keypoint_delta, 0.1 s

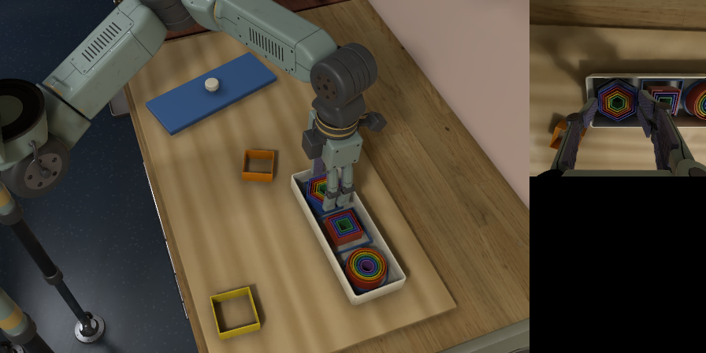R 110 760 558, 0 100 0, 36 0 -93, 64. Base. Camera 1727, 0 80 60, 100 -1 0

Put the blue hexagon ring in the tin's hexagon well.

R489486506505500502494500498 B500500500
